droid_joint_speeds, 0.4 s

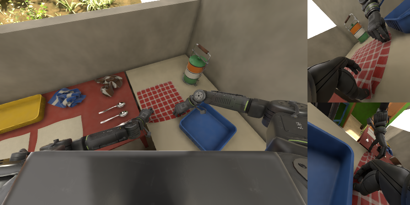R joints 56 52 -94 94 107 -46 -79, 394 -167 812, 0 0 -100, -22 98 0, 9, tips 13 30 104, 19 51 105, 5 52 105, -8 34 55, -18 33 49. L joints 15 37 -71 116 -22 -52 64, 378 26 822, 27 -13 -95, -86 42 -30, 48, tips 13 -9 104, 20 -70 105, 5 -69 105, -9 -33 55, -18 -33 50. Torso joints 799. Base. Head 0 60. Camera 118 -1 1453, 50 0 -87, 0 -100 0

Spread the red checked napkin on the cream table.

[0.03, 0.04, 0.01, 0.07, -0.01, -0.02, 0.05, 0.35, 0.000, -0.054, -0.003, -0.002, 0.050, -0.007, 0.000, 0.038, -0.001, 0.000, 0.000, 0.000, 0.000, 0.000, 0.000, 0.02, 0.02, 0.01, 0.08, 0.04, -0.06, -0.04, 0.34, 0.000, 0.000, 0.000, 0.000, 0.000, 0.000, 0.000, 0.000, 0.000, 0.000, 0.000, 0.000, 0.000, 0.000, 0.000, 0.000, 0.000, 0.000, 0.000, 0.00, 0.00]
